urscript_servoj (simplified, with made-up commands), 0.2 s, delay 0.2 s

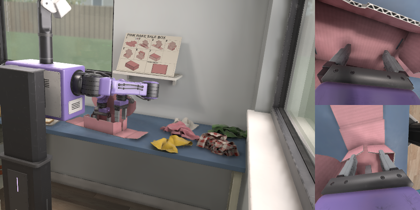R joints 82 53 87 109 -65 -101 5, 461 -199 90, -3 0 -100, -99 13 3, 66. L joints 76 6 82 73 -73 -92 95, 488 -49 15, 1 0 -100, 4 100 0, 94. Torso joints 758. Base. Camera -1034 -938 629, 92 31 -25, 33 -94 7
right: servoj([1.4304, 0.9231, 1.5137, 1.8981, -1.1314, -1.7580, 0.0829])
right: rq_move(77)
left: servoj([1.3267, 0.0965, 1.4345, 1.2733, -1.2791, -1.6132, 1.6560])
left: rq_move(1)
set_torso([0.758])
set_base([0.000, 0.000, 0.0000])

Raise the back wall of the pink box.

right: servoj([1.4046, 0.9143, 1.5093, 1.8799, -1.1856, -1.7150, 0.0596])
right: rq_move(96)
left: servoj([1.2990, 0.0843, 1.4265, 1.2269, -1.3001, -1.5862, 1.6397])
left: rq_move(0)
set_torso([0.756])
